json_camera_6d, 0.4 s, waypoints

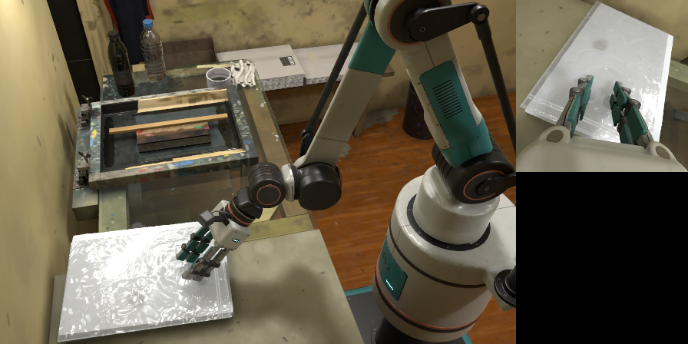R -142 200 1068, -63 69 35, -35 -66 66, 41. Camera 960, 0 -71 -71
{"arm": {"position": [-0.142, 0.200, 1.068], "rotation": [-0.689, -0.292, -0.663, -0.355, -0.662, 0.660], "gripper": 0.041}}

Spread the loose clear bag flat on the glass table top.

{"arm": {"position": [-0.143, 0.200, 1.068], "rotation": [-0.692, -0.284, -0.664, -0.356, -0.665, 0.656], "gripper": 0.041}}
